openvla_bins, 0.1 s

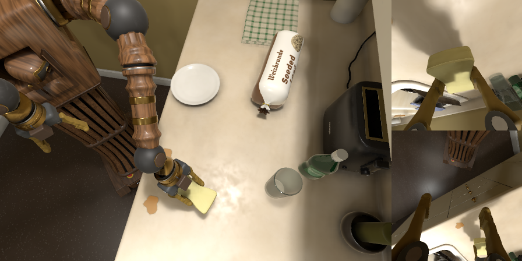R -367 17 597, 7 39 92, 84 -51 15, 100. L -9 181 631, 46 56 69, 54 -79 29, 49. Camera 730, -8 -39 -92

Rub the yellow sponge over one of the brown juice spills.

128 128 128 128 128 128 255 112 138 126 128 127 126 117
